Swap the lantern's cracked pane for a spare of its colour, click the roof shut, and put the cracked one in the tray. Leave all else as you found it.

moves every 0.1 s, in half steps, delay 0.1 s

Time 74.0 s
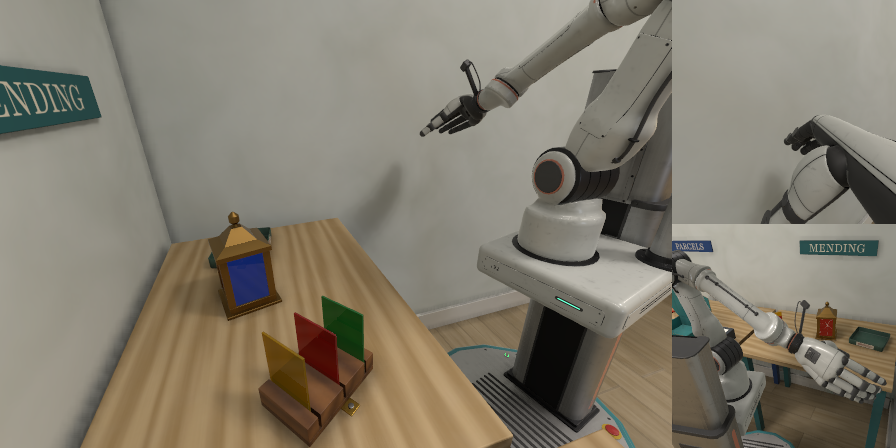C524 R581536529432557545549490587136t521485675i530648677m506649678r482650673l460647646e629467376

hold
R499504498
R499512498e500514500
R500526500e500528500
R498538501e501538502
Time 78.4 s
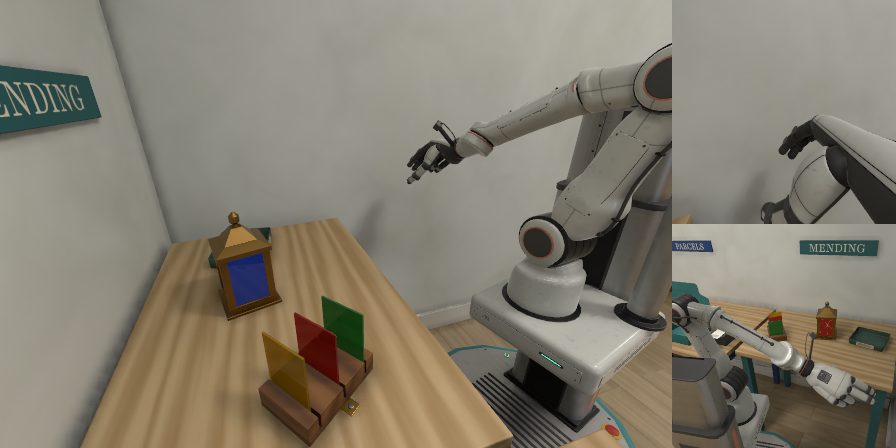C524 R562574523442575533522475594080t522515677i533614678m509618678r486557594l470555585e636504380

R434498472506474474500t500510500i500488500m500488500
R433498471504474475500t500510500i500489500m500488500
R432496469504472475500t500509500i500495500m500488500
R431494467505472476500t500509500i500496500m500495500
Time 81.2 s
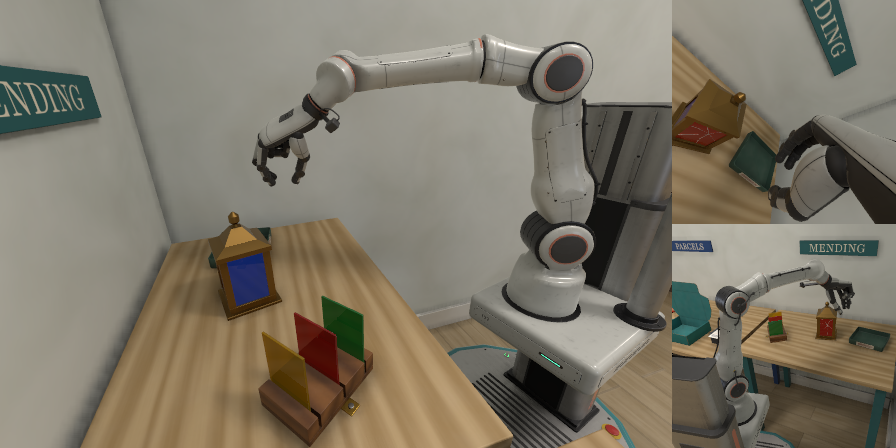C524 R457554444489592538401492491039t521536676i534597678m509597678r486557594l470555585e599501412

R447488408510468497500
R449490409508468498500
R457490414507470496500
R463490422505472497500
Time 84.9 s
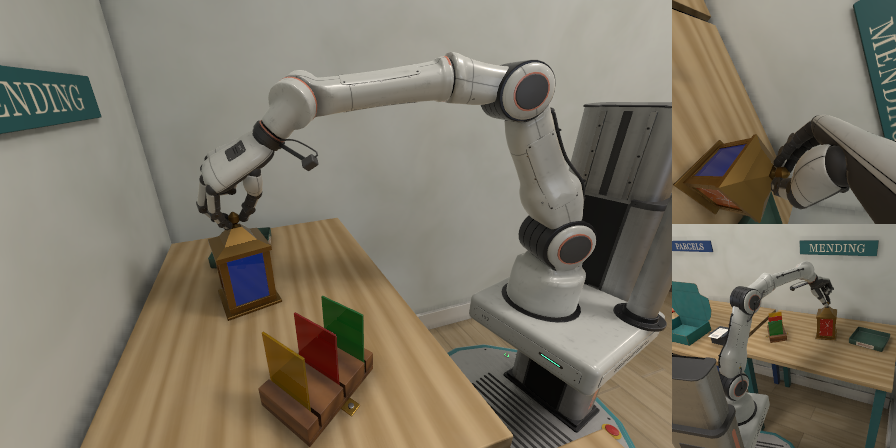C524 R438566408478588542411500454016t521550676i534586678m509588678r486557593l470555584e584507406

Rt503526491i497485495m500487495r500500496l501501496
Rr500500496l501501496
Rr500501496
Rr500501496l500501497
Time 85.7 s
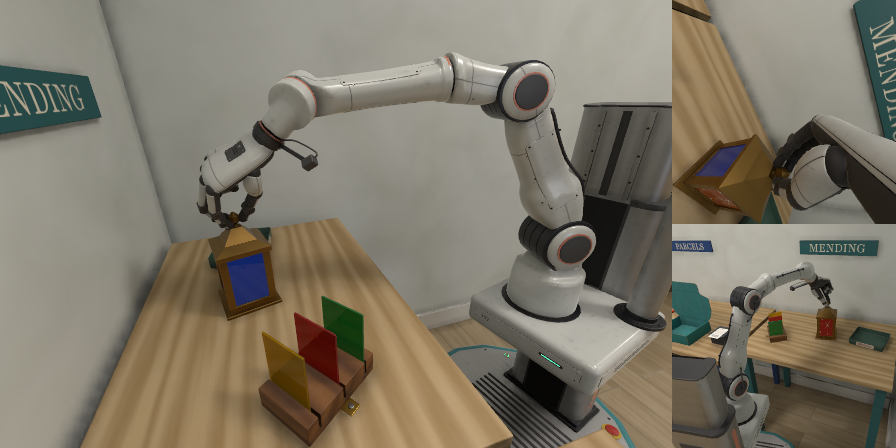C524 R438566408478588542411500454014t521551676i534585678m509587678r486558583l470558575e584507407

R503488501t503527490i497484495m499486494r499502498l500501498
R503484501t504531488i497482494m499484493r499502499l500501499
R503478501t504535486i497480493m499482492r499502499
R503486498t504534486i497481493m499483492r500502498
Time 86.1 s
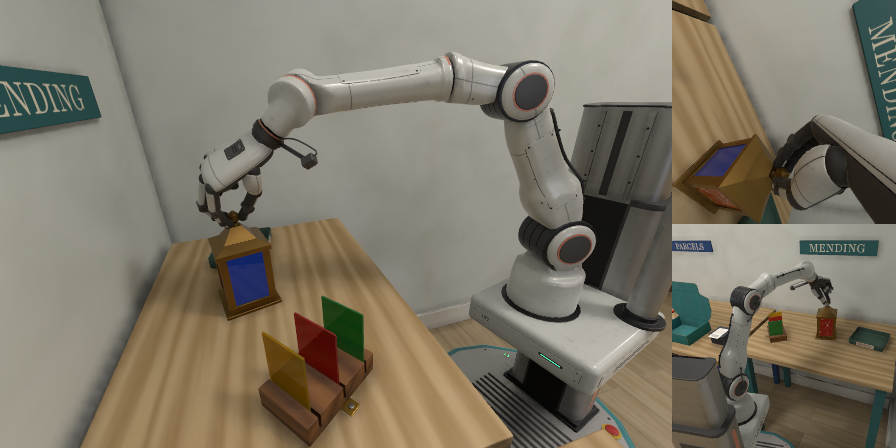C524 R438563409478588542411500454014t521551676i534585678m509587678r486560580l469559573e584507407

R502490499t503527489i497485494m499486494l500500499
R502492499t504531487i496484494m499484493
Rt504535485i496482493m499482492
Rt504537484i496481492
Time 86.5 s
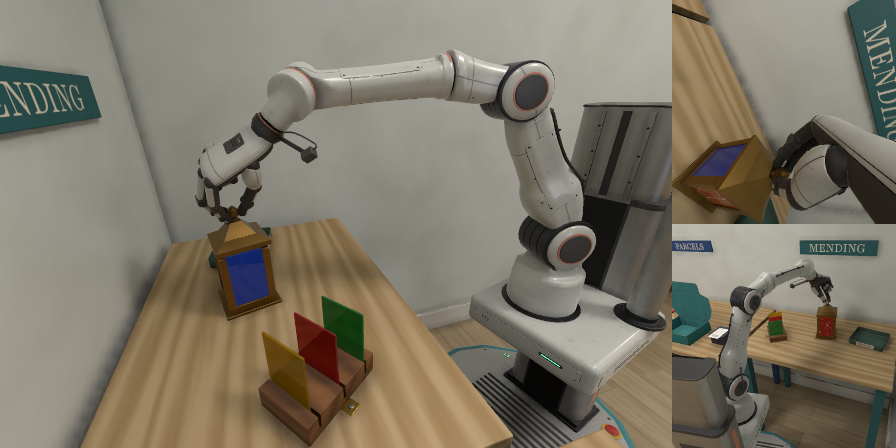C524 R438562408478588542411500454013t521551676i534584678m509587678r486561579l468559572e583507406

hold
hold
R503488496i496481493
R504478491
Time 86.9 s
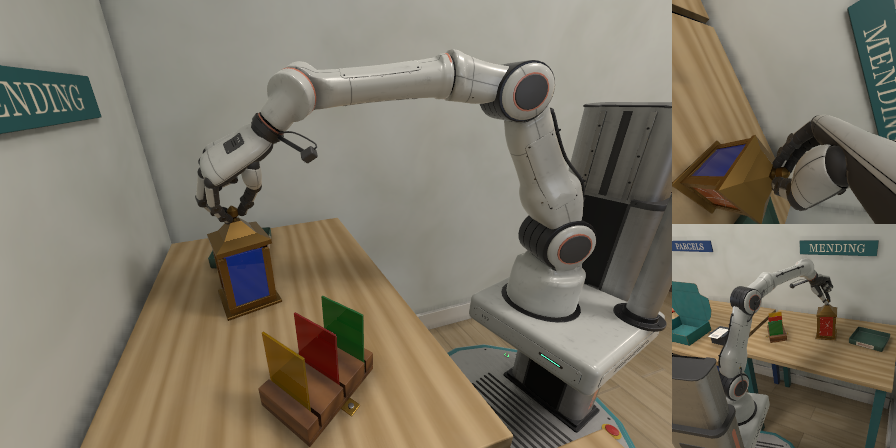C524 R438562408478588542411500454013t521551676i535584678m509587678r486561579l468559572e583507406

R509464475
R512452456
R515444437
R518448421498498501500
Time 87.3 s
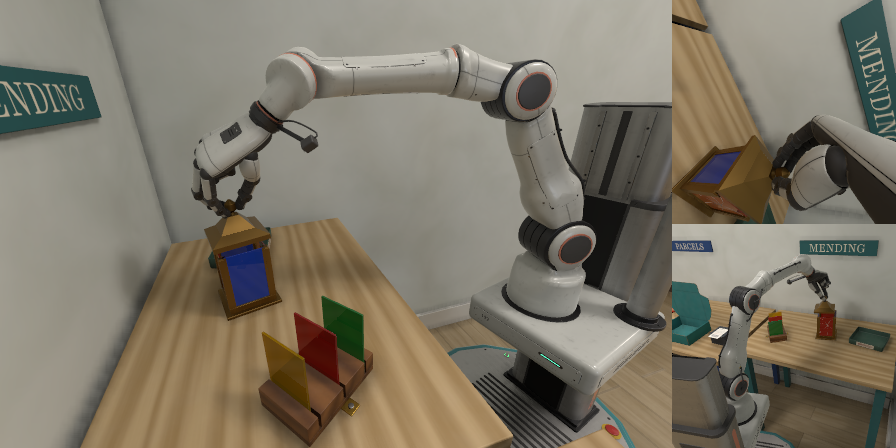C524 R440554401478588542411500454013t521551676i535584678m509587678r486561579l468559572e584507404

R519460414
R518476417
R515506425
R513538440498500501500
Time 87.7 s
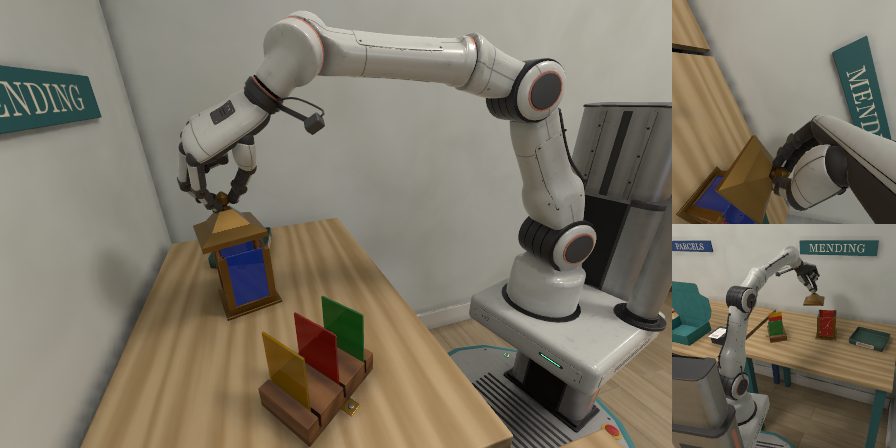C524 R443547383477588541412499453013t521551676i535584678m509587678r486561579l468559572e585507399

R511568457t505536484m498481491
R508588468
R507598471
R506600474
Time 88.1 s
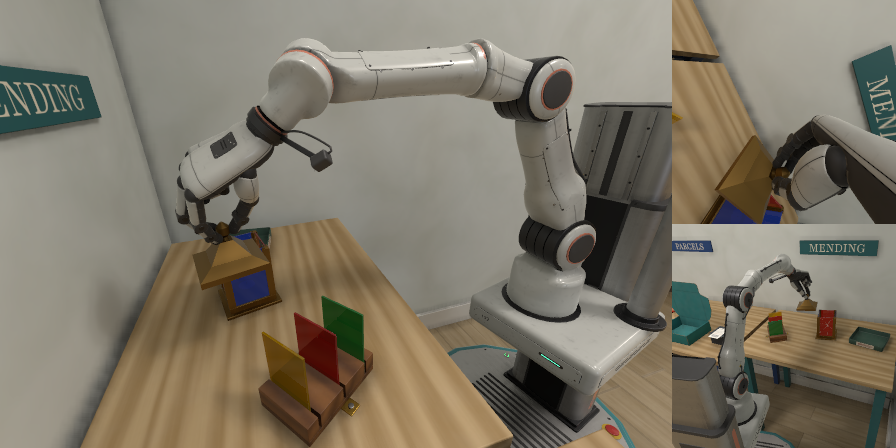C524 R445563373477588541412499453013t521551676i535584678m508587678r486561579l468559572e586507397

R507598476
R507598476
R505592481
R503584485
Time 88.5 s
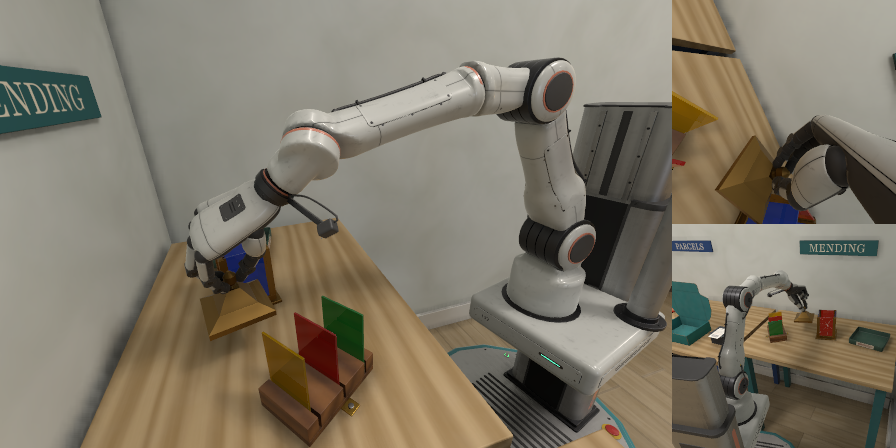C524 R446586368477588541412499453013t521552676i535584678m508587678r486561579l468559572e584508395

R502568492
R503552496
R503530501
R503518501t504527490i496485495m500486494
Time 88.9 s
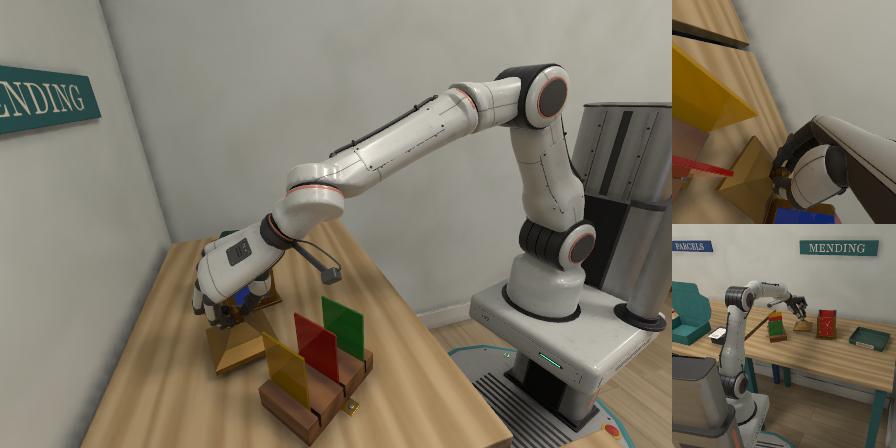C524 R446600366477588541412499453013t521552676i535584678m508587678r486561579l468559572e581510394

R501506502t501509497i499495498m500495498
R501502502t500499500i500501500m500501500
Rt500499500
R503498501t500499500i500502500m500502500
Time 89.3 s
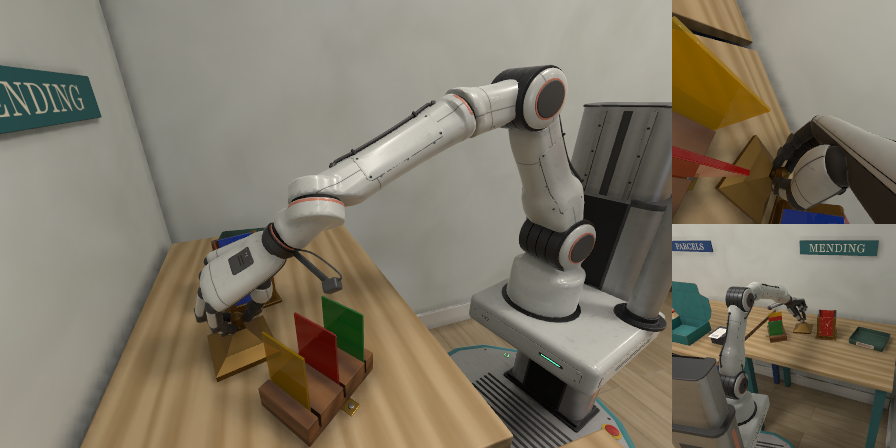C524 R446602366477588541412499453016t521549676i535586678m508588678r486561579l468559572e581510394

Rt500499500i500502500m500502500
Rt500494500i500506500m500505500r500499502l500499502
Rt500492500i499506500m500506500l502496504
Rt500497500i499501500m501501500r500499507l501499506
R501490502t501496500i499502500m501502500r500496507l502497505
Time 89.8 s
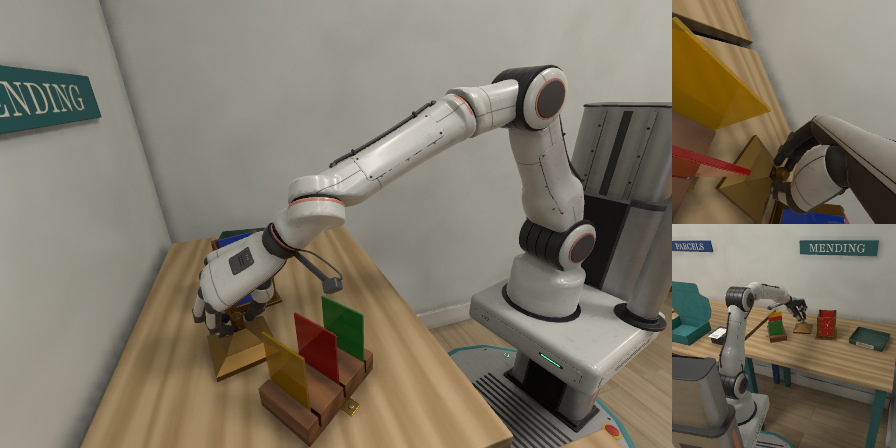C524 R446602366477588541412499453029t521543676i534592678m508594678r486560581l469557574e581510394

R501480502m501500500r500498509l501499508
R503462505m500500499r500500505
R503448510t500501501i500497500m500498500r500500506l500500505
R504434523498500501500t500504500i500495500m500495500
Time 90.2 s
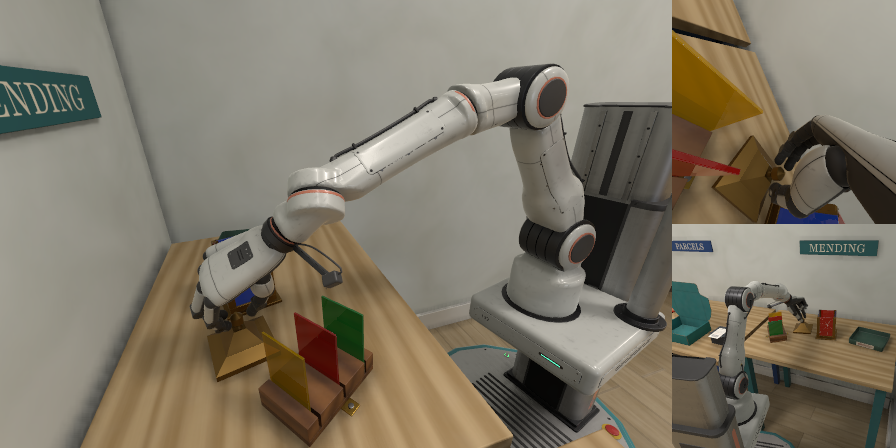C524 R446596367477588541412499453032t522540676i534593678m509594678r486558591l470555583e583508395

R504430539t500505500i500495500
R505430559498500501500t500503499i500498499m500499499
R507436574499500503500t501513497i499494498m500495498r500500498l501501498
R508444585499500503500t500501500i500499500m500499500r499500500l501500500
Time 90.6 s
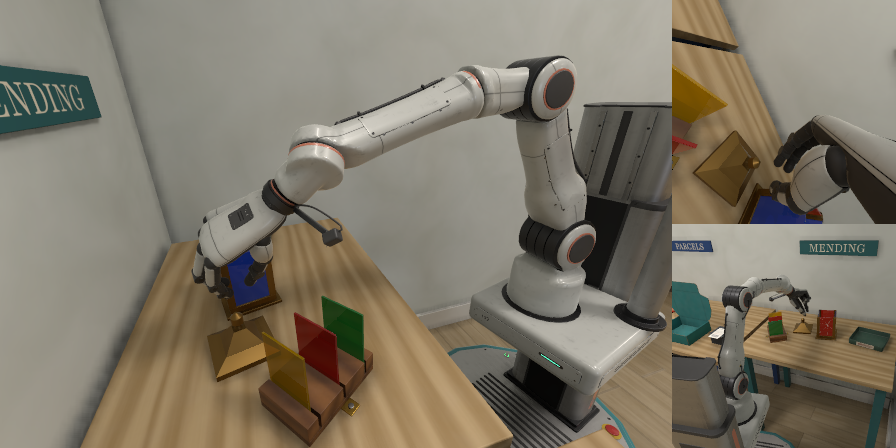C524 R447582377476588540412497453022t522545676i533588678m509590677r486557594l469555584e589505400

R508452589499500503500t501511497i499494499m500493498r500500498l501500498
R509462594497500504500t502520493i499489497m499489496r500500496l500500497
R510474595t499495502i501503501m500501501r500500501l500500501
R509486594499502503500t498487504i501507502
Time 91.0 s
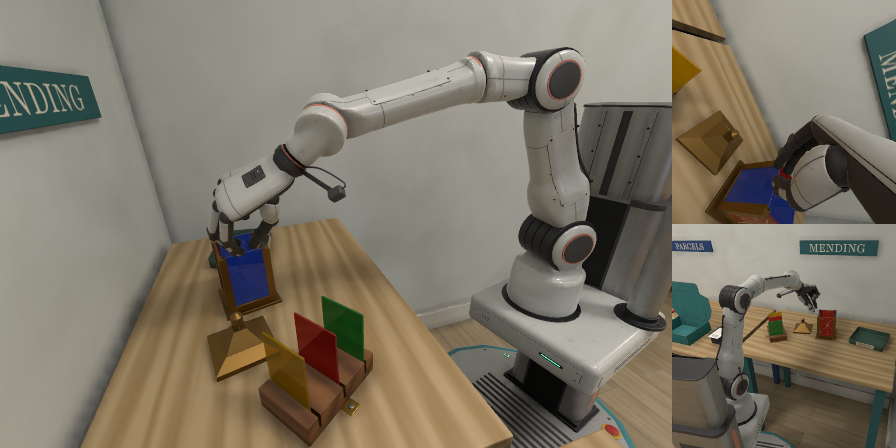C524 R448572396473588538412494452000t523562671i532578676m508580674r486557590l470556581e596502406

R509498582499502503500
R507500562
R505502541t500499500
R503502521
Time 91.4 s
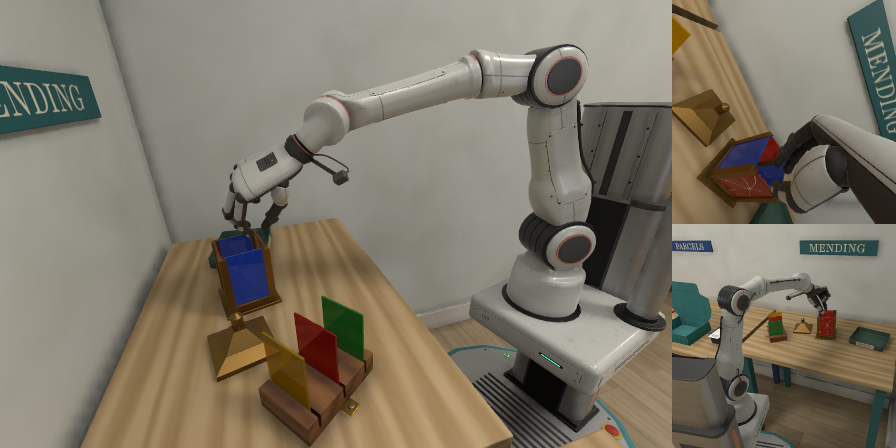C524 R449572412472588537412492453021t521545677i534587678m509588678r486557594l470555584e598502409

hold
hold
hold
hold
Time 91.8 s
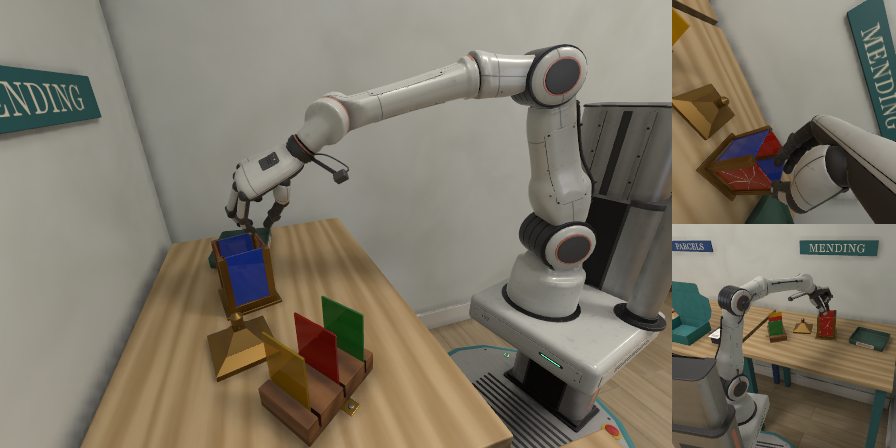C524 R449572414472588538412492453021t521546677i534587678m509588678r486557594l470555584e598502409

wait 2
R500498500
hold
R502498499
hold
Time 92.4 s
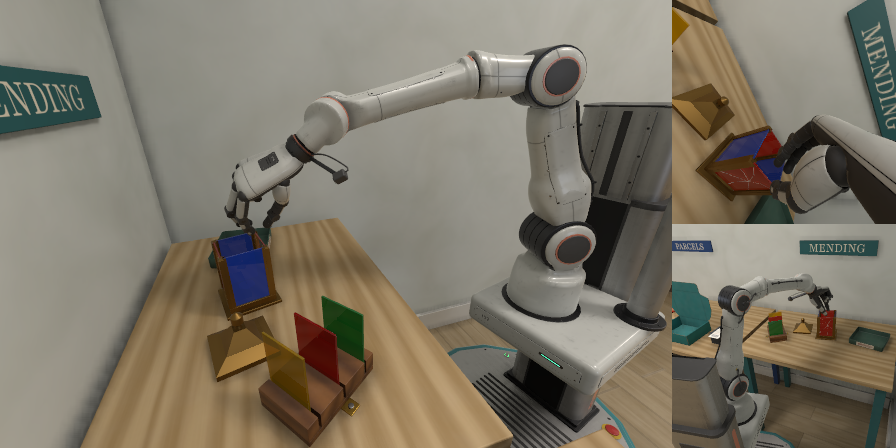C524 R449572414472588538412493453021t521546677i534587678m509588678r486557594l470555584e597502409

hold
R503508501
R503520501
R503536501499500503500
R502544499t500503500i500497500m500497500
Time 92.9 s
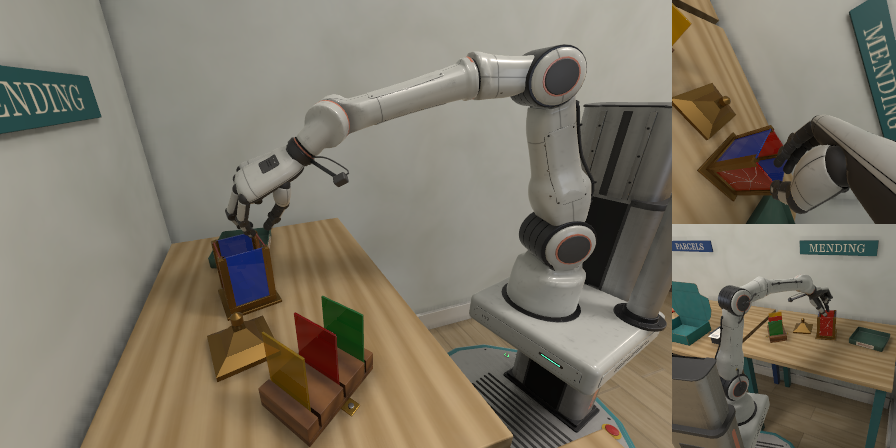C524 R449575414472588538412492453021t521546677i534587678m509588678r486557594l470555584e597502409

R502544499t500505500i500495500m500495500
R500538500t500505500i500494500m500495500
R503524501t500505500i500494500m500495500
R503512501t500504500i500494500m500495500
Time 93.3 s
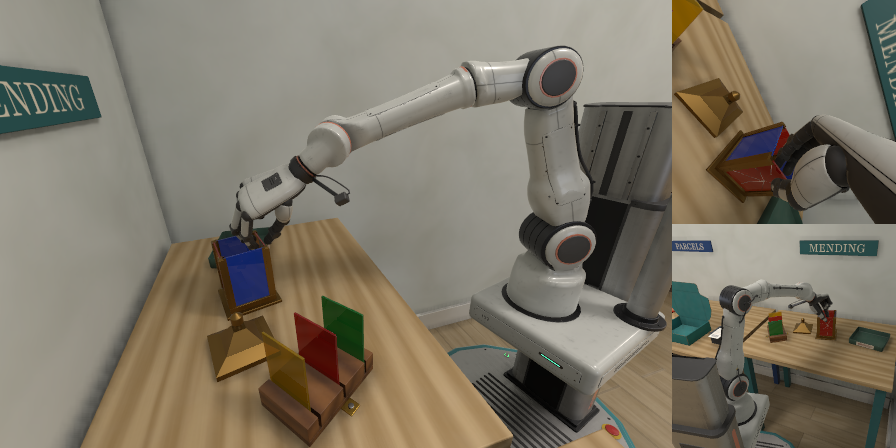C524 R449585414471588538412492453011t521550677i534582678m509583678r486557594l470555584e596502409

Rt500504500i500494500m500495500
Rt500504500i500494500m500495500
R503500501t500505500i500499500m500499500
R503500501t500501500i500497499m500499499
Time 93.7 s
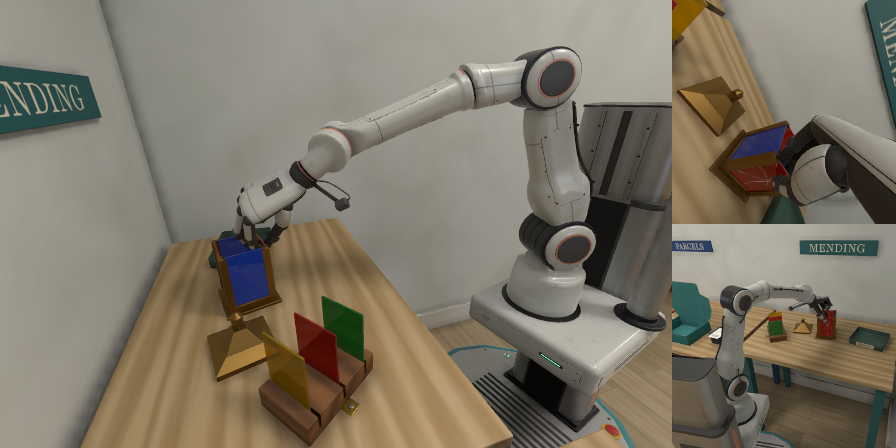C524 R449585414471588538412491453002t521555677i534577679m509578679r486557594l470555584e595502409

Rt501509497i498493497m500495497r500500498l500500499
Rt502517493i497488495m499490495r500500496l501500496
R503496501t503524490i496485494m499487494r500500496l501501496
R503488501r500500496l501501496
R503472501r500500496l501501496
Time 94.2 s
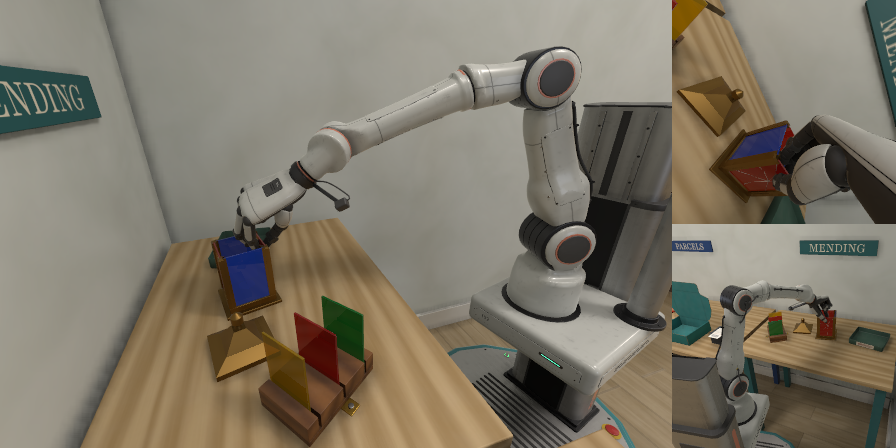C524 R449586414471588538412491453000t521557676i534576678m509577677r486557590l470556581e596502409

R503456501r500501496
R503442501r500501496l501501497
R504434500r500501496l500501497
R505428502
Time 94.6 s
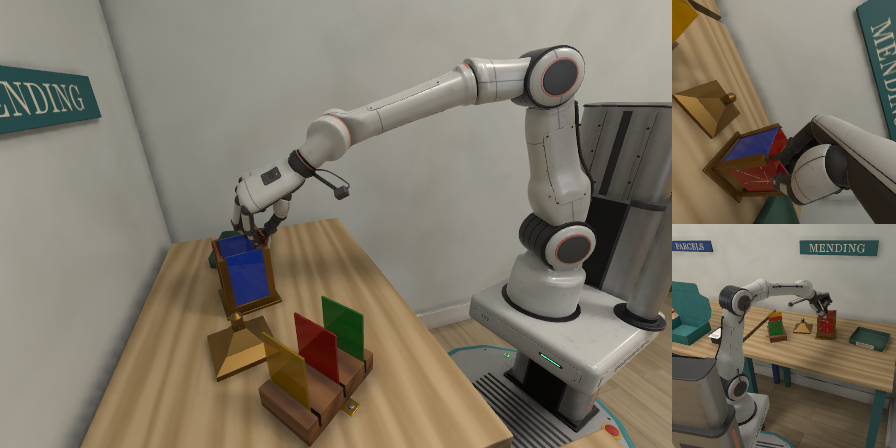C524 R449576414471588538412491453000t521557676i534575678m509577677r486558585l470557577e598502409

R503426501r499501496l500501497
R503424501
R503426501
R503430501i497487495r500502499l500501499
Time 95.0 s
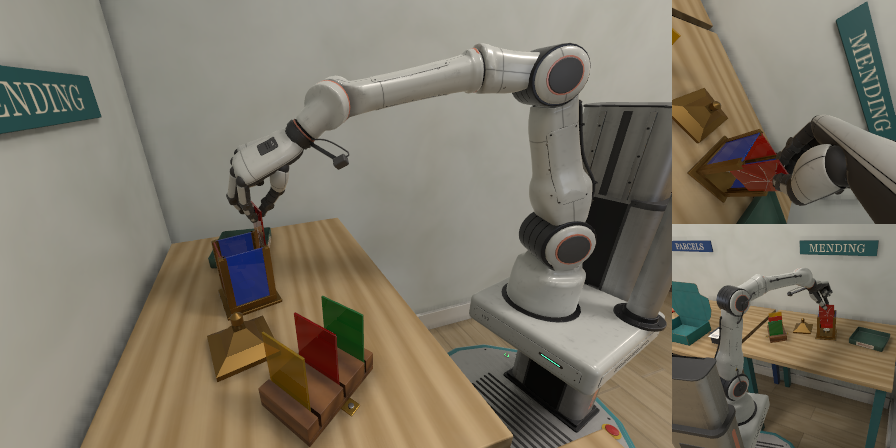C524 R449560414471588538412491453000t521556676i534575678m509576677r486558581l469558573e599501409

R503436501
R503452501
R503468501r499502499
hold
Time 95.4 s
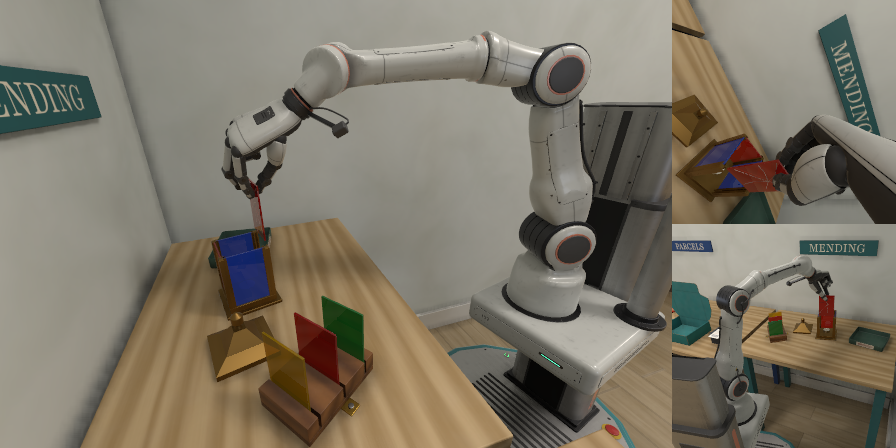C524 R449549414471588538412491453000t521556676i534575678m509576677r486560580l469559573e599501409

R502494499
R500498500
hold
hold
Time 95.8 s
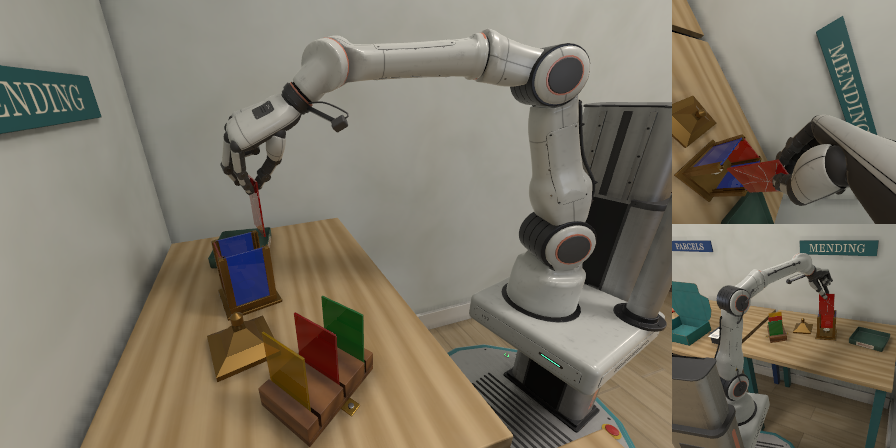C524 R449548414471588538412491453000t521556676i534575678m509577677r485561580l469559572e599501409

hold
R497496511498498501500
R490496524496494505500
R483496544491488509500
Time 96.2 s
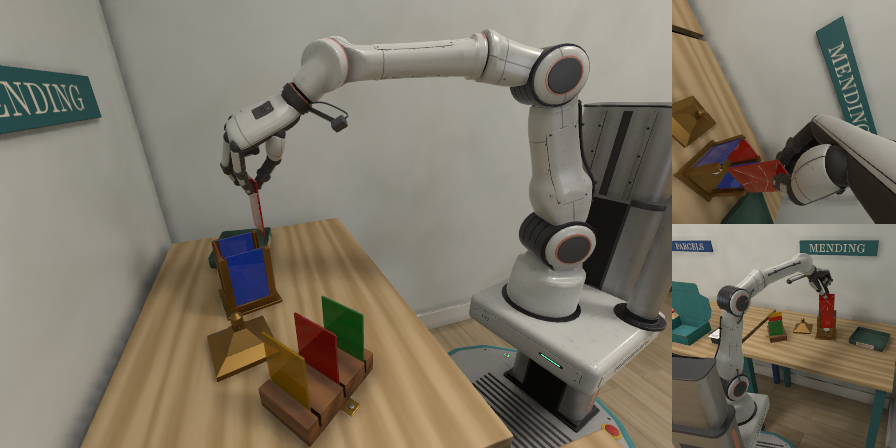C524 R448547415470588537413490452000t521556676i534575678m509577677r485561580l469559572e598501409

R476496559489486513500
R467498573487482514500
R462504580485480515500
R461514586483480519500
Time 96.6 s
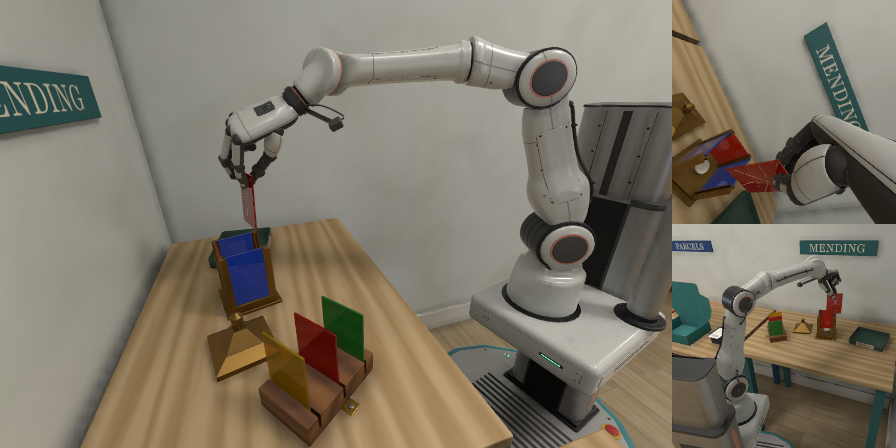C524 R441547428459588525420479443000t521556676i534575678m509577677r485561580l469559572e593503415

R458520590481478520500
R457530591481478520500
R457540591484478520500
R461550581485480518500
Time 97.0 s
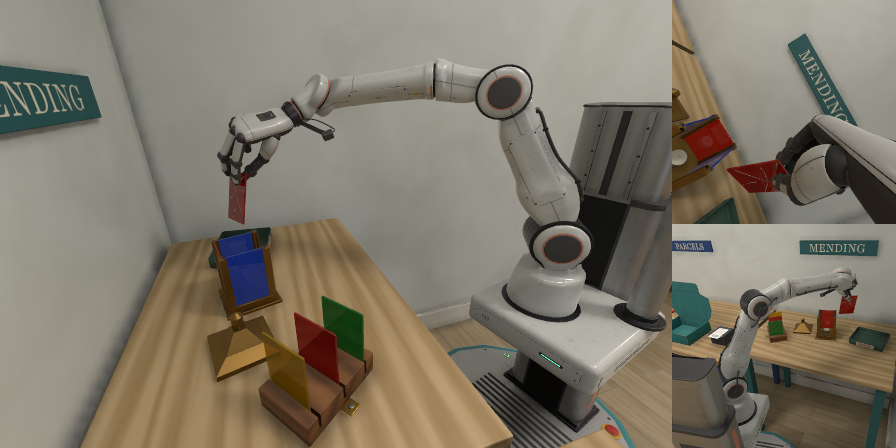C524 R431553446444583506434461435000t521556676i534575678m509577677r485561580l469559572e580512428

R464560575485482518500
R466570567485484515500
R471576562487484514500
R475572553491486512500
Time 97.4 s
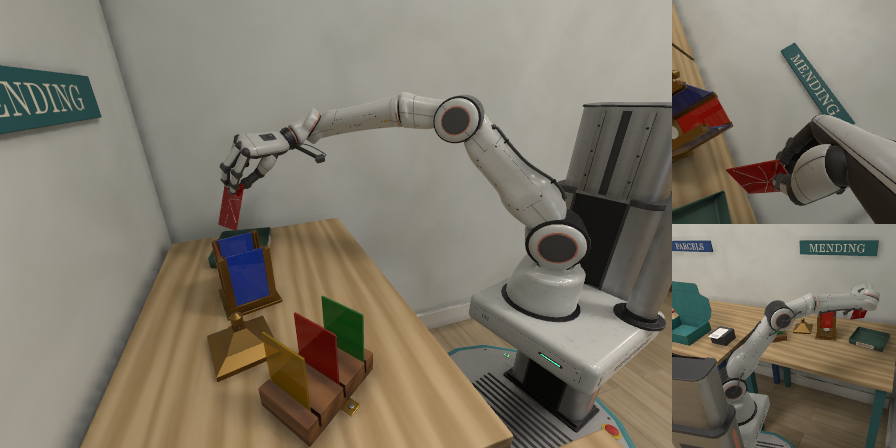C524 R422566461436576489449447432000t521556676i534575678m509577677r485561580l469559572e565528443

R479564544492490511500
R484546532493492508500
R489530522494494506500
R495514512
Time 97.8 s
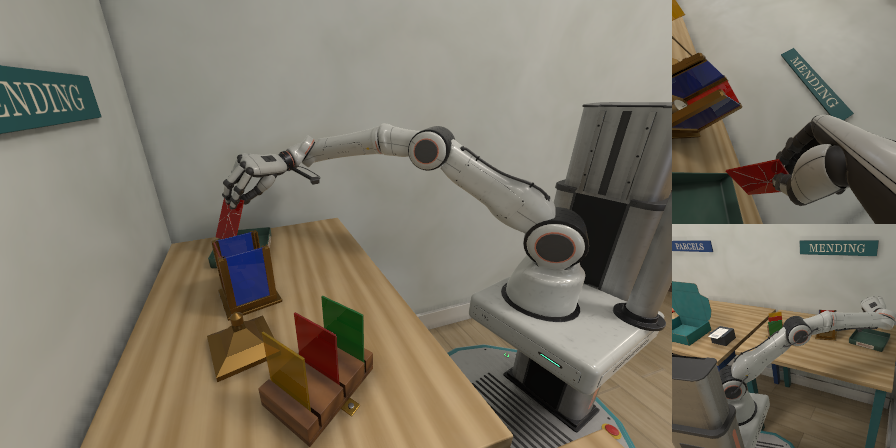C524 R418579470432570480458440432000t521556676i534575678m509577678r485561580l469559572e558544452

hold
hold
hold
hold
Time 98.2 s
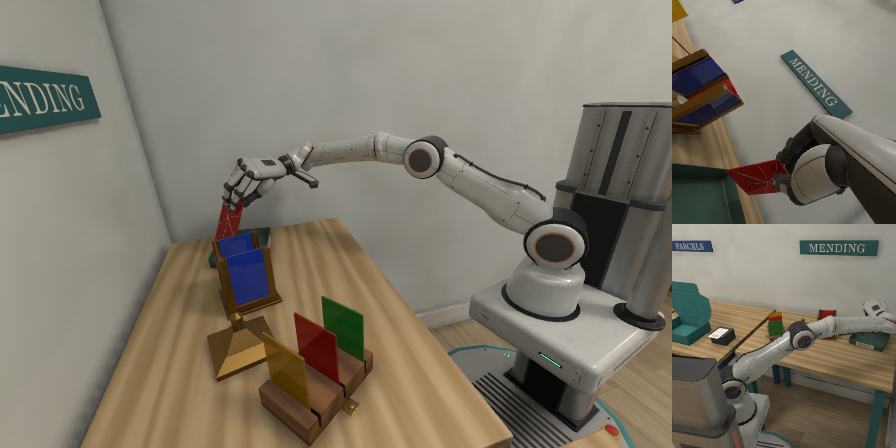C524 R417580471431570479459439432000t521556676i534575678m509577678r485561580l469559572e557546453

R504508500
R506520499499500503500
R506536499
R504544500
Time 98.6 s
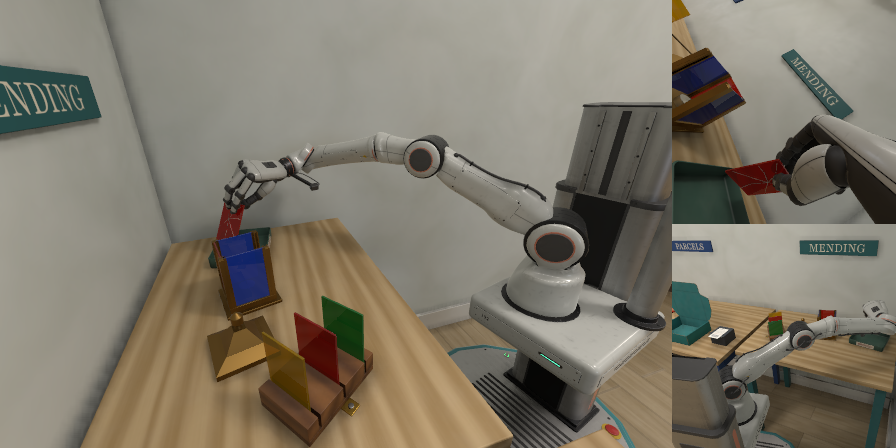C524 R417584471431569479460438432000t521556676i534575678m509577678r485561580l469559572e557545453

R504548500500498500500
R502540499
R502524499
R503510498t502518493i498490496m499492496
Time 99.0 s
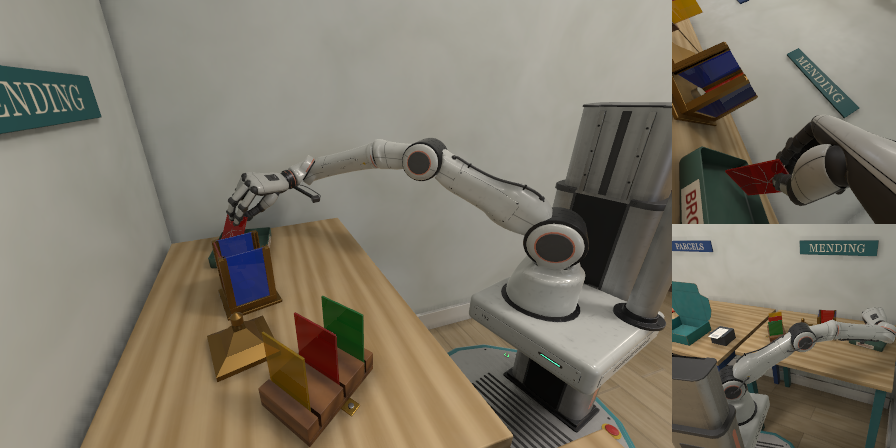C524 R418594471431569478460438432000t521556676i534575678m509577678r485561580l469559572e556548454

R506502503503500498500t501506498i499497499m500497499
R510502510507500496500t500499500i500501500m500501500
R512504514509500495500t500499500i500501500m500502500
R511508512509500495500t500501500m500501500
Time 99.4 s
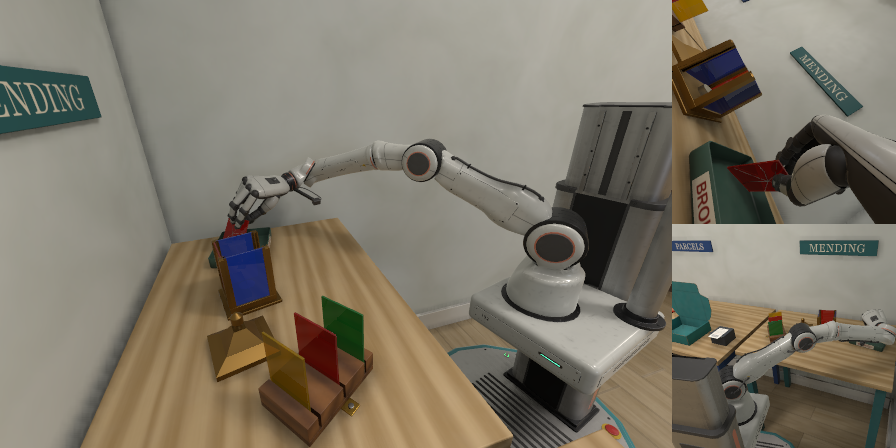C524 R419595472432571480459441430002t521554676i534577679m509577678r485561580l469559572e557548454

R509510511507500496500t500501500m500501500
R509512511509500495500t500499500i499502500m500502500
R510512510509500495500t500492499i499512500m500508500r500499502l500499502
R509512509509500495500t500498499i499506499m500502500r500500505l500500504
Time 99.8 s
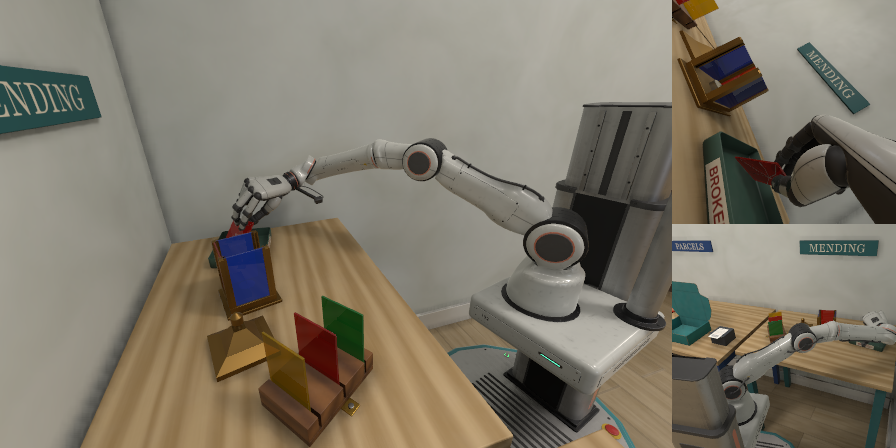C524 R420598475435574485457447427006t521552677i534578679m509579678r485561580l469559572e557547454

R508516507509500495500t500493499i500508499m500505500r500499506l501497507
R507518508507500496500t500495500i500502500m500503500r500499504l501499504
R507518508506500494500t500488499i500507500m500509500r500499503l502497505
R506520506508500493500t499492500i500503500m500505500r501497506l501498504
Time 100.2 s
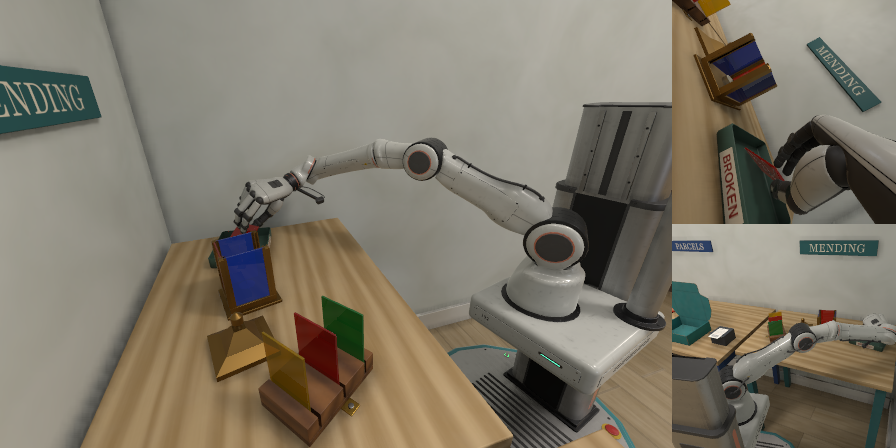C524 R422603478437577489456453424022t522544676i533587678m509586678r485560586l469557579e557548455

R506520503509500495500t499488500i500507500m500508500l501498504
R505522502509500495500r500498505
R504522503509500495500t500490499i500508500m500508500l500500502
R503522501507500496500t500494499
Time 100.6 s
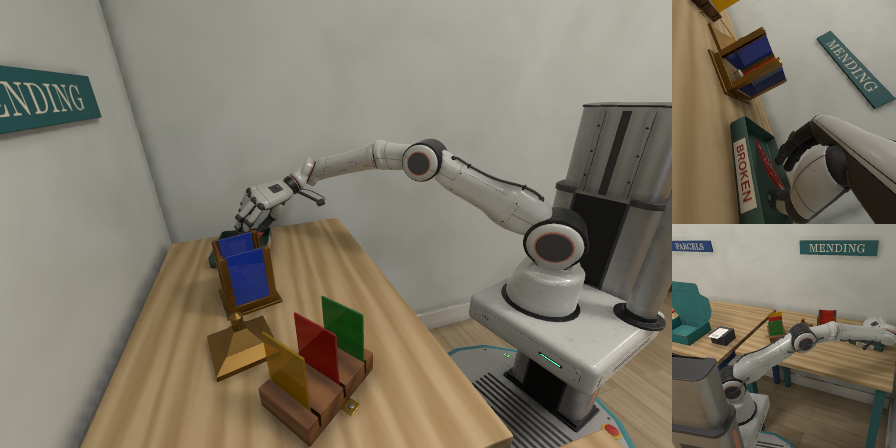C524 R423608479440580494454459421043t521531676i533595678m509594678r486557592l470555583e557548454

R506514503503500498500t500496500
R509502509502500499500t500500501
R511498512t501501501r500500501
R509496511t501502501
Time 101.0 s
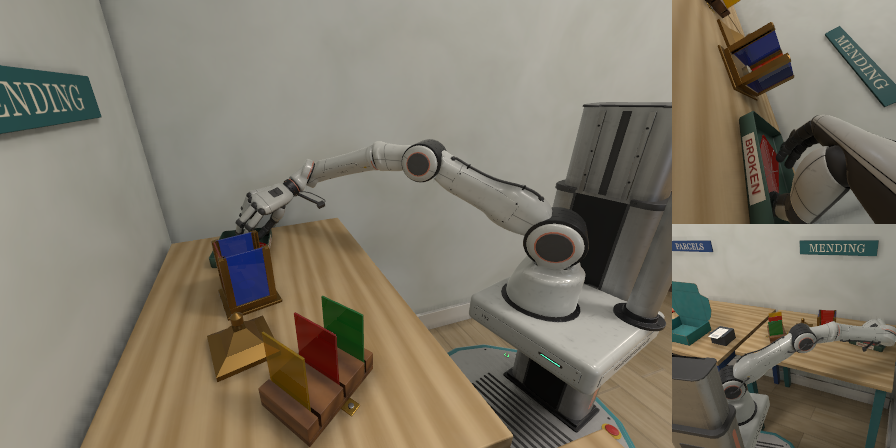C524 R424611480442581496453462420051t520527676i533599678m509599678r486557593l469555584e557548455

Rt501502501
R504498503t501502500
Rt501503500
hold
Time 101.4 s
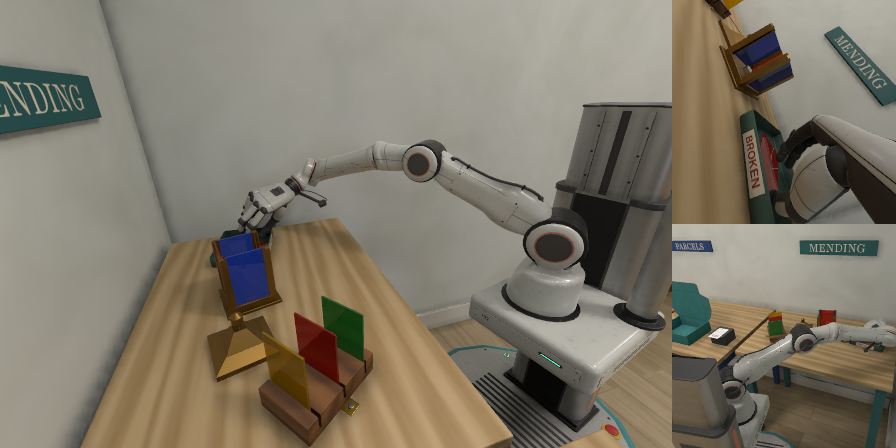C524 R424611482442581496453462420047t521531676i533599678m509599678r486557594l469555584e557549455

R503496498t500502500
R504486500
R505474502
R507456501t500502500
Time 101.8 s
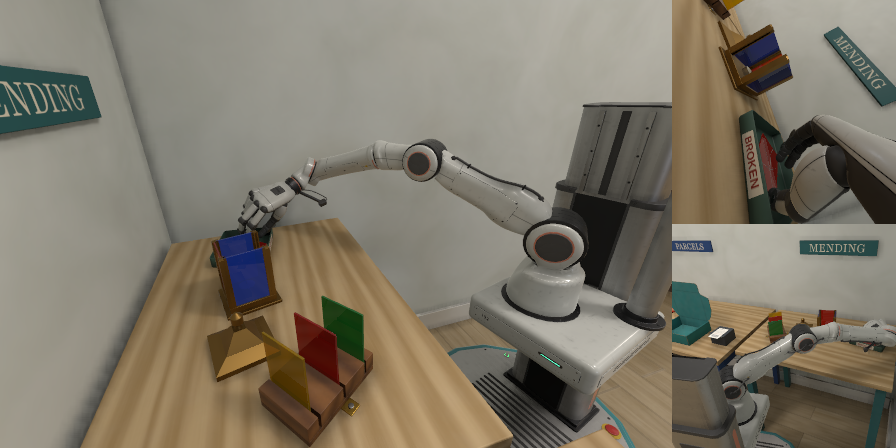C524 R425608482442581496453462420045t521532676i533599678m509599678r486557594l469555584e558548455

R511442496i500498500m500498500
R519434480502502499500t500508500i500492500m500492500
R524432461503502498500t500511500i500489500m500489500
R529434438503502498500t500507500i500494500m500499500
